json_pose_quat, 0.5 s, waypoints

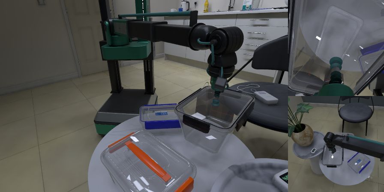R 804 565 221, 0 0 -100, 4 -100 0, 0. Camera 1295 444 491, -87 -20 -44, -19 98 -6
{"arm": {"position": [0.804, 0.565, 0.221], "rotation": [0.000, 1.000, 0.020, 0.000], "gripper": 0.000}}

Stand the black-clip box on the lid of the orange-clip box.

{"arm": {"position": [0.828, 0.535, 0.283], "rotation": [0.000, 0.979, 0.202, -0.001]}}
